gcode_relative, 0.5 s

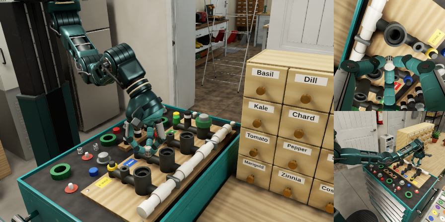R 585 -391 112, 0 0 -100, -95 31 0, 15, tips 0 -16 152, 14 8 152, -14 8 152. Base. Camera 846 -947 504, -31 85 -42, 94 33 -4

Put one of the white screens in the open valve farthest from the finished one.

G91 G1 X-5.6 Y-33.5 Z-11.2 A0.1 B0.1 C-4.3 S1.0
